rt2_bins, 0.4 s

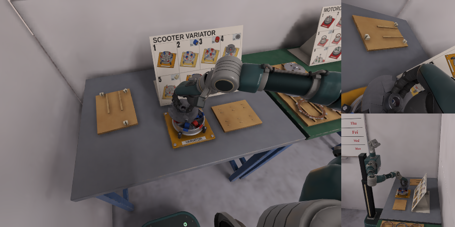R 467 -162 120, 1 0 -100, 77 64 1, 24, tips 14 28 124, 23 67 125, 7 67 125, -10 43 56, -22 42 51. Base. Camera 125 -24 563, 59 -15 -80, -25 -97 0

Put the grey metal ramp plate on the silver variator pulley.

0 121 114 122 127 128 140 234 128 128 128 128 128 128 128 128 128 128 128 128 128 128 128 128 128 128
